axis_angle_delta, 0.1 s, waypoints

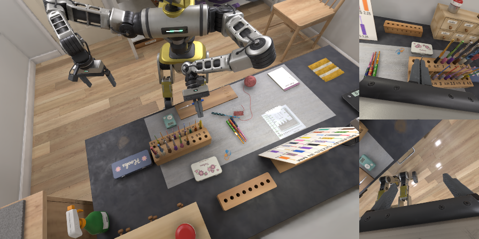R 323 -336 254, 0 0 -100, 0 -100 0, 110. L 435 115 164, 84 22 -50, 26 -97 0, 1. Base. Camera 822 113 835, -47 -12 -87, -6 99 -10

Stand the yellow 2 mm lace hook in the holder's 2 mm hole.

right position: 0.0 0.1 0.0
left position: 0.0 0.0 -0.6; rotation: -0.20 0.75 0.64 0.1; gripper: 0.0
base: 0.0 0.1 0.0
